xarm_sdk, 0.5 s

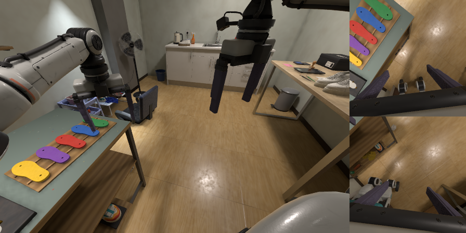R 365 -353 301, 0 0 -100, 0 -100 0, 128. L 585 -15 198, 0 0 -100, 0 -100 0, 128. Base. Head -28 36. Camera 147 -42 495, 71 -38 -59, -47 -88 0
right.set_servo_cartesian([365.1, -353.4, 301.2, -179.9, -0.1, 0.0])
right.set_gripper_position(850)
left.set_servo_cartesian([585.4, -15.4, 198.4, -179.9, 0.1, 0.1])
left.set_gripper_position(850)
base.move(0.0, 0.0, 0.0)
head.move(-28.0, 36.1)

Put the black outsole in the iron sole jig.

right.set_servo_cartesian([365.7, -352.1, 301.2, -180.0, 0.0, 0.0])
left.set_servo_cartesian([586.0, -14.1, 198.3, -180.0, 0.0, 0.1])
base.move(18.7, 0.5, 2.8)
